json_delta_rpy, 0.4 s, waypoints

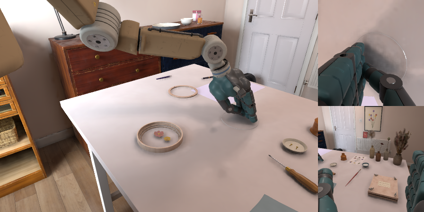R 688 -198 296, 50 86 -7, 87 -50 3, 156, tips 0 -96 181, 43 93 184, 14 93 184, -14 93 184, -43 93 184. L 519 595 30, 43 16 -89, -83 -31 -46, 0, tips 0 -12 180, 43 -24 197, 14 -24 197, -14 -24 197, -43 -24 197. Camera 350 -106 422, -15 87 -47, 99 16 -4

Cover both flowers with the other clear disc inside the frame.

{"right": {"position": {"x": -0.5, "y": -0.3, "z": 0.2}, "rotation": {"roll": 0.1, "pitch": -0.1, "yaw": 0.0}}, "left": {"position": {"x": -0.3, "y": 0.2, "z": -6.7}, "rotation": {"roll": 0.2, "pitch": -0.1, "yaw": 0.1}, "thumb": {"thumb_x": 0.0, "thumb_y": -28.0, "thumb_z": -21.0}, "index": {"index_x": 0.0, "index_y": 7.0, "index_z": -1.0}, "middle": {"middle_x": 0.0, "middle_y": 7.6, "middle_z": -0.9}, "ring": {"ring_x": 0.0, "ring_y": 7.6, "ring_z": -0.9}, "little": {"little_x": 0.0, "little_y": 12.0, "little_z": -2.0}}}
